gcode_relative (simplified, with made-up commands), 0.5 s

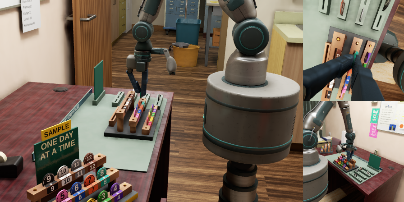R 422 59 115, 0 -1 -100, -99 -16 0, 2. Base. Camera -34 1436 616, 27 -90 -35, -95 -30 3

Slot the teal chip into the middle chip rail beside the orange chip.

G91 G1 X-1.1 Y1.3 Z-8.0 A0.0 B0.0 C0.0 S0.0
